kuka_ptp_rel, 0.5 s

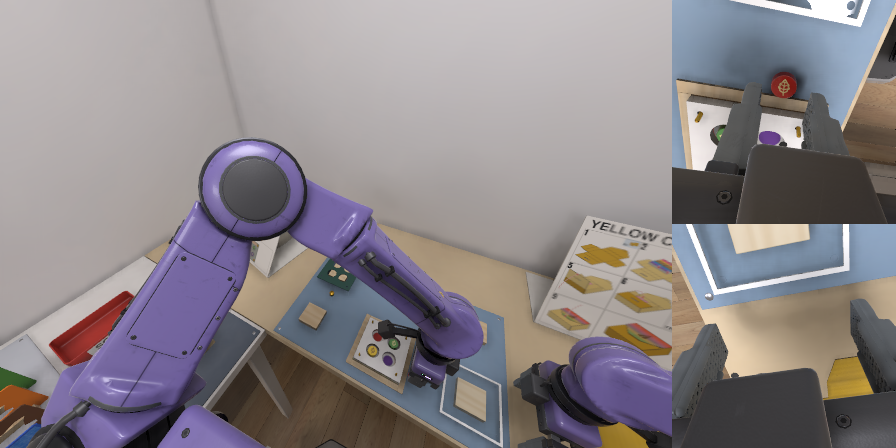R joints 162 52 11 139 -54 -66 -12, 345 -257 60, 0 0 -100, 100 -10 0, 94. L joints 135 -8 53 107 -30 -55 -1, 350 -66 47, 0 0 -100, -100 10 0, 33. Torso joints 719. Base. Camera 129 32 591, 71 29 -64, 38 -92 0

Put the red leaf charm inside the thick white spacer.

R: PTP_REL {A1 0.03, A2 -0.03, A3 0.01, A4 0.06, A5 -0.02, A6 0.02, A7 0.06}
L: PTP_REL {A1 -1.63, A2 -2.02, A3 -1.65, A4 -0.65, A5 -1.68, A6 2.74, A7 -0.12}
